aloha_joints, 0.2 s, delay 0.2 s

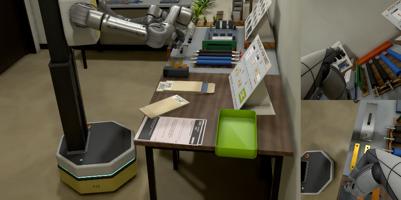R joints 68 23 -60 86 90 -99 20, 545 -2 148, -60 -43 -68, 25 70 -67, 0, tips 17 39 135, 19 51 134, 7 48 70, -11 46 62. L joints 19 43 -31 121 3 -58 49, 657 243 172, 47 -7 -88, -87 12 -47, 104, tips 6 39 115, 25 -142 112, 7 -143 112, -12 -143 109. Torso joints 711. Base. Camera 393 -2109 1000, 0 87 -49, 100 -4 -7
[0.325, 0.745, -0.541, 2.107, 0.050, -1.019, 0.856, 1.00, 0.006, 0.039, 0.115, 0.025, -0.142, 0.112, 0.007, -0.143, 0.112, -0.012, -0.143, 0.109, 1.190, 0.402, -1.049, 1.506, 1.573, -1.726, 0.341, 0.00, 0.017, 0.039, 0.135, 0.019, 0.051, 0.134, 0.007, 0.048, 0.070, -0.011, 0.046, 0.062, 0.711, 0.000, 0.000, 0.000]

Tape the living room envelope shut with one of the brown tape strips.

[0.325, 0.744, -0.542, 2.111, 0.047, -1.023, 0.856, 1.00, 0.006, 0.039, 0.116, 0.025, -0.142, 0.112, 0.007, -0.143, 0.113, -0.012, -0.143, 0.108, 1.188, 0.408, -1.048, 1.513, 1.573, -1.726, 0.342, 0.01, 0.018, 0.046, 0.132, 0.019, 0.049, 0.133, 0.007, 0.048, 0.069, -0.011, 0.046, 0.062, 0.711, -0.010, -0.002, -0.091]
